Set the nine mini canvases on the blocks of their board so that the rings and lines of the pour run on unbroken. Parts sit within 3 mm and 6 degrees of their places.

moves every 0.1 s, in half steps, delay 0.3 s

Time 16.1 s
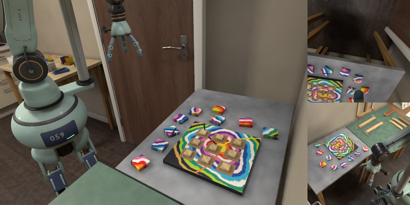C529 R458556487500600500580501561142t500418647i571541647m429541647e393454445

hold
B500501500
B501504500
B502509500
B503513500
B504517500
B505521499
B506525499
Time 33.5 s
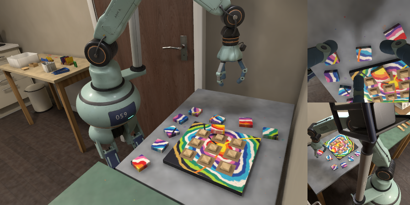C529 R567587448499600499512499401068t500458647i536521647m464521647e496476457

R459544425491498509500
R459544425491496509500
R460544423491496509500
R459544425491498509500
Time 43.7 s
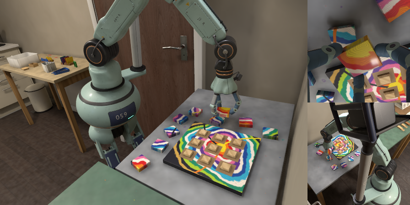C529 R554608421500600501506501400052t500466646i529517646m470518647e498483443

R457500411498512499500
R458500413499510502500
R461504419499508502500
R468508433499508502500
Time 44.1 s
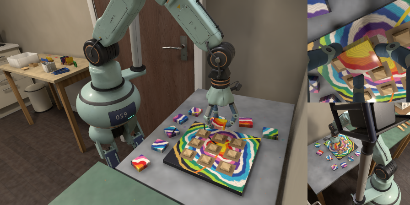C529 R545608402500600500498501400052t500466646i529517646m470517646e492483434

R478512455498506499500
R489512475498504499500i498498499m505495498
R495506491
hold
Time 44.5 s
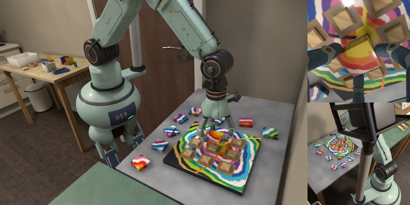C529 R538609388500600501492501400052t500466646i529517646m470517646e490486427

hold
hold
R500510504500498500500
R501520507
R500524504500498500500
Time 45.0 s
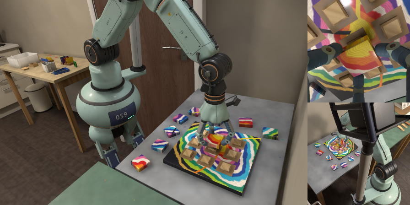C529 R537610386500600500491500400052t500465646i529517646m470517646e490487426

R499522502
R500520500
R500520500
R500516500
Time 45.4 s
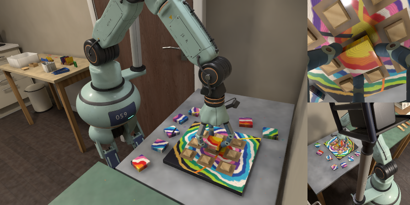C529 R537614387500600500492500400052t500465646i529517646m470517646e491489425

R500510500
hold
hold
hold
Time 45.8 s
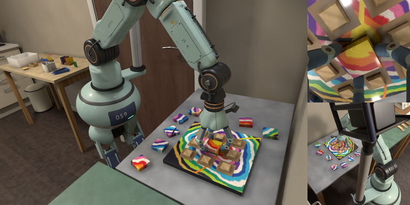C529 R537618387500600500492500400053t500465646i529517646m470517646e492491424

Rt500503499i499499500m502497499
Rt500501500i500500501m500499500
Rt500498500i502501500m498501500
R500498500t500496500i504502500m497502500
R500490500t500494500i506503500m496502500
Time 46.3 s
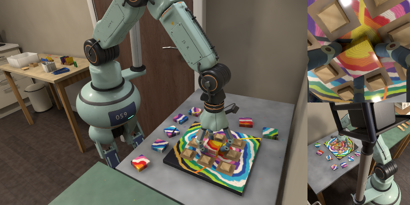C529 R537618387500600500492500400054t500464646i529517646m469518646e492491424

R498478499t500495500i505503500m496502500
R486460498499494502500i504502500
R467450496499486502500t500499500
R436460491500474500500
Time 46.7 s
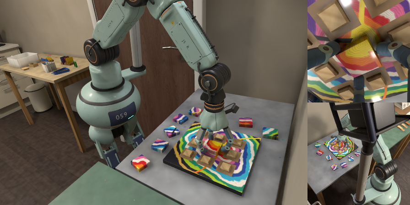C529 R537617387500600500492500400063t500459646i533519646m466520646e491489425

R410482486500462500500
R399494486500452500500
R399498486499448502500
R397500485501444503500
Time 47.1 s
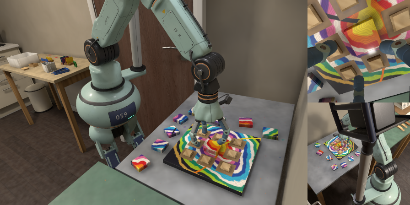C529 R527608386500600500507500400068t500458646i536521646m464521646e483481427

R397500485501444503500
R397500485499442502500
R397500485499442502500
R399504486499444502500
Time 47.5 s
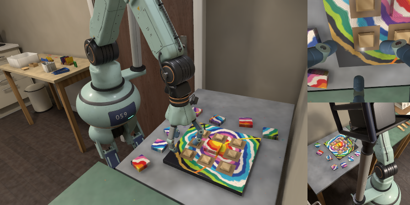C529 R505608383500600500545500411068t500458646i536521646m464521646e472475425

R404508486499446502500
R420526488501448503500
R443540490501456503500
R466540494499468502500
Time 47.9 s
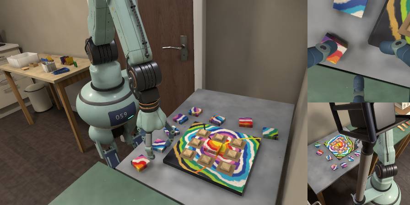C529 R483608380500600499578499438068t500458646i536521646m464521646e462472423

R487528499499482502500
R497516501
R502504501500498500500
hold
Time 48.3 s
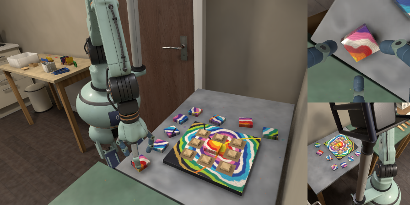C529 R472616378500600500593500462068t500458646i536521646m464521646e460476417

R500500500
hold
R501504503
R501508507
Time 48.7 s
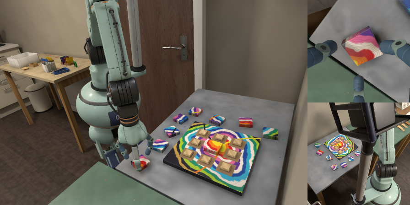C529 R472617378500600500593500464068t500458646i536521646m464521646e461477417

R502516505
R502522501
R500522500
R498518499
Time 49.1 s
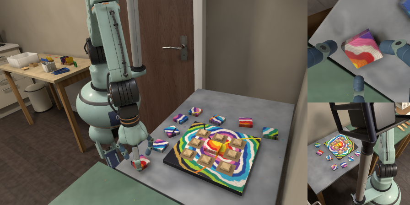C529 R472619379500600500593500464068t500458646i536521646m464521646e461478416

R498510499
R500504500
hold
hold
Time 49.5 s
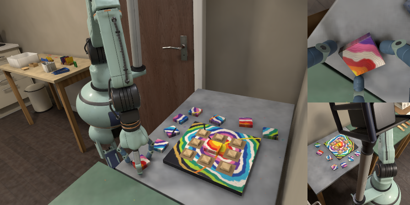C529 R472622379500600500593500464068t500458646i536521646m464521646e462480413

Rt500504500i496498500m504498500
hold
Rt500504500m504498500
Rt500504500i496498500m504497500
Rt500504500m504497500
Rt500504500i496498500
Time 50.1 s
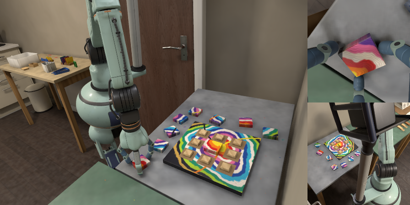C529 R472623379500600500593500464061t500461646i533519646m467520646e462480413

Rt500502500i498499500
R500498500t500504499i495497499m505497499
R500494500m506497498
R501488503t500505499i494497499m507496498
R504470502498498499500
R510450502498496499500i497498499m504495499
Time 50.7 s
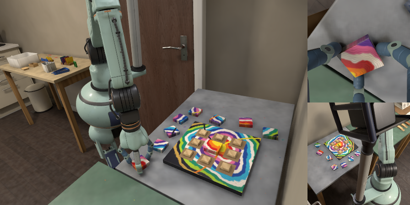C529 R472622379500600500593500464055t500464647i530518646m469518647e462480414

R535440511500494500500
R565442520502494501500
R588464524502492501500
R600486527500490500500
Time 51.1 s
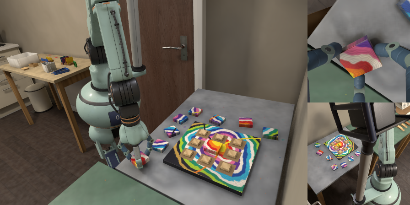C529 R474614380500600499594500466052t500465646i528517646m471518646e461474421

R603500528501490498500
R604500531501490498500
R604500531501488498500
R604500531501488498500
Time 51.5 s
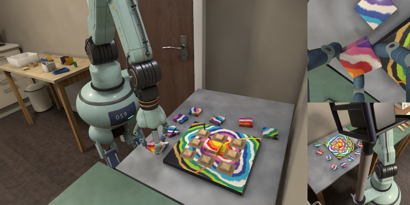C529 R493608385499600499596500472052t500465646i528517646m470517646e469473427

R601502529501490498500
R603500530501490498500
R605500529501490498500
R603502528500490500500
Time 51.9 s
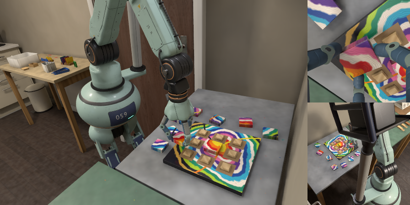C529 R516608392500600500598500480052t500465646i528517646m470517646e480477430

R591508527500490500500
R575514523501492498500
R547520512501494498500
R524520506t500505499i499498500m504495499
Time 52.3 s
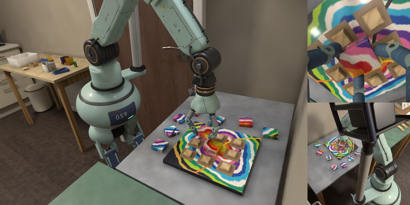C529 R538608398499600500599501488052t500465646i528517646m470517646e491483432

R508512501499498497500
hold
hold
R498512499
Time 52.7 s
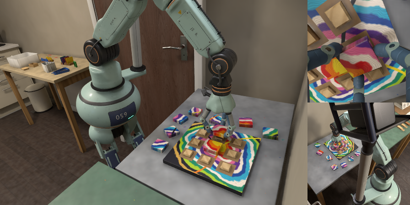C529 R547612400500600500600500491052t500465646i529516646m470517646e495487433

R499524497502498501500
R499524497
R501520498
R500514500
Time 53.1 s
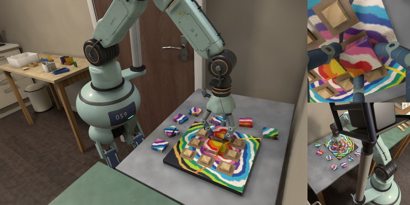C529 R547614400500600500600500492052t500465646i529516646m471517646e496489432

R500510500
hold
hold
hold
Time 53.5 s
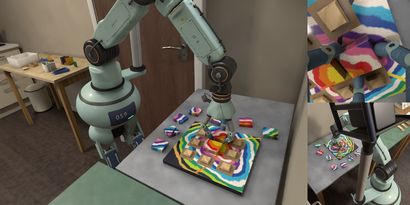C529 R547618400500600500600500493052t500465646i529516646m470517646e497491431

Rt500502500i499500500m502497500
Rt500499500i499500500m501500500
Rt500498500i502501500m498501500
R500500500t500496500i504502500m496502500
R500490500t500494500i507504500m494503500
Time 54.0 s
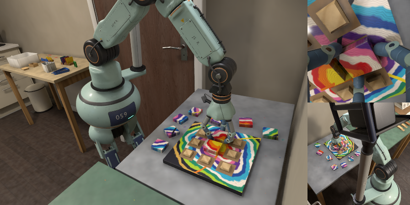C529 R547618400500600500600500493053t500465647i529516646m470517647e497491431

R497474501i506504500
R483458508500494500500
R464452517500484500500
R435464528500470500500
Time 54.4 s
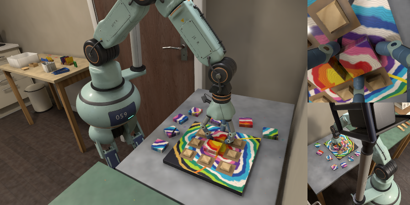C529 R547617400500600500600500493063t500460647i534519646m466520647e496489431

R411482537500456500500
R403494542499444502500
R399500545499434502500
R399504545499432502500
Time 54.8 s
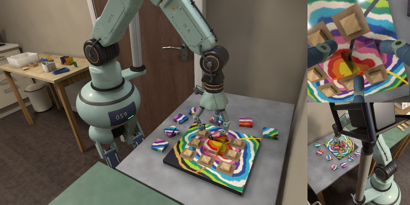C529 R536608405500600500600500509068t500458647i536521646m464521647e487478436

R403508542499434502500
R421524535501440503500
R439540528501448503500
R467540516502464501500
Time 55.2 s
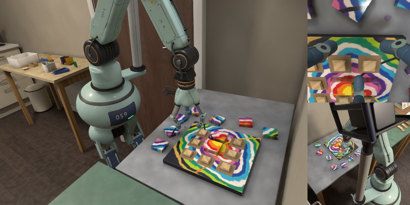C529 R515609414501600499584500554068t500458647i536521646m464521647e478470439

R487530505500478500500
R498516499499490502500
hold
R500500500500500500500
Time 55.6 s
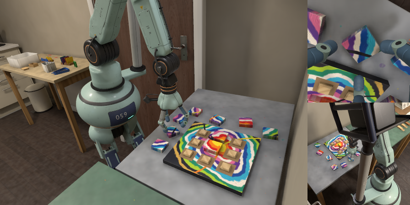C529 R503616419500600500561499579068t500458647i536521646m464521647e479472436

hold
hold
R502514501500502500500
R503526499
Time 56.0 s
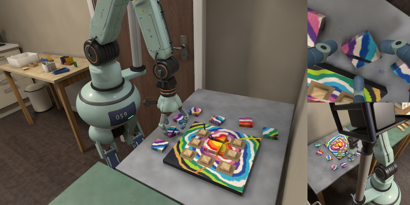C529 R503617419500600500559500581068t500458647i536521646m464521647e479472436

R503526499
R500518500
R500510500
hold
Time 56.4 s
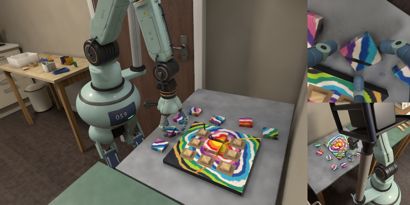C529 R504621419500600500559500580068t500458647i536521646m464521647e482475434

hold
hold
R499500502t500505500i496498500m504497500
hold
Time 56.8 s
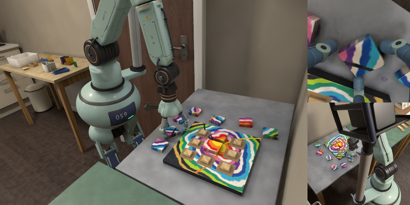C529 R504622419500600500560500580068t500458647i536521646m464521647e483476433

Rt500505500i496498500m504497500
Rt500505500i496498500m505498500
Rt500505500i496498500m505498500
Rt500501500i498499500m502499500
Rt500504499i494497499m506496498
hold
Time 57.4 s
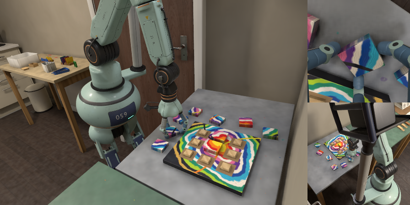C529 R504622419500600500560500580057t500464647i532518647m469519647e483476433

R500496500t500506498i494497498m506495498
R500486500
R503466499500496500500i497498499m505495499
R511448496500488500500t500505499
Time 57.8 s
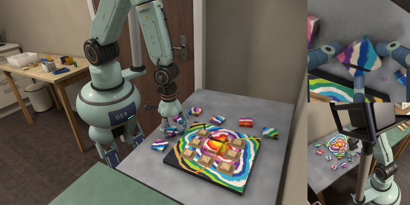C529 R504622419500600500560500580053t500465647i529517646m470518646e483476434

R538442488500478500500
R568444480500468500500
R589466472500460500500
R598488467500454500500m505494498
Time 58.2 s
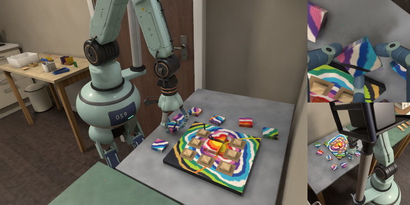C529 R507612418500600500552500585052t500466646i529517646m470518647e478470439

R591506468500456500500
R574514476500464500500
R549520484499474497500
R524522491499484497500
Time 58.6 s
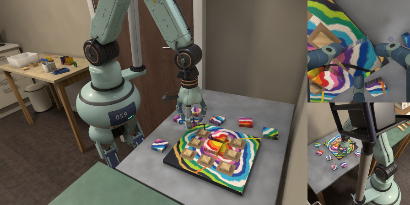C529 R527608412499600500523500597052t500466646i529517646m470517646e484474438

R508514497
R502504501500498500500
hold
hold
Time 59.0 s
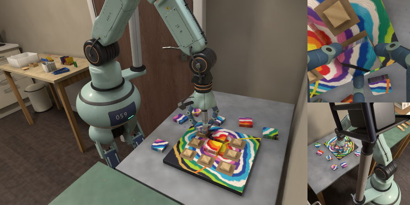C529 R534612409500600500509500600052t500466646i529517646m470517646e489480436

R498512499500498500500
R498522499
R500524500500498500500
R500522500
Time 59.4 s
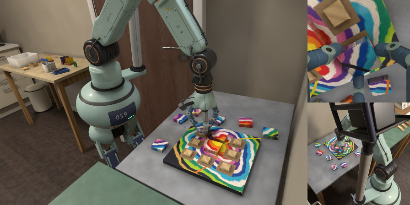C529 R534613409500600500508500600052t500466646i529517646m470517646e490480436

R500516500
R500510500
hold
Ri499498500m504494499
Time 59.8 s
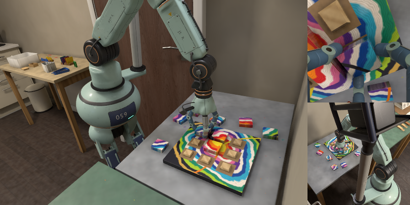C529 R534618409500600500507500600052t500465646i529517646m470517646e492483434

hold
hold
Rt500503499i499500500m503497499
Rt500499500i500501500m501500500
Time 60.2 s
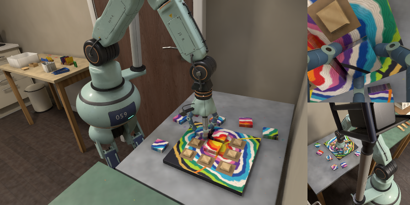C529 R534618409500600500507500600053t500465647i529516646m469518647e492483434

Rt500498500i502502500m499501500
Rt500496500i504502500m497501500
Rt500494500i506503500m494502500
Ri505503500
Ri504502500m497501500
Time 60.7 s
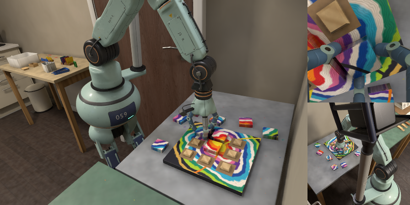C529 R534618409500600500507500600056t500463647i530517646m468519647e492483434

hold
hold
hold
R500496500
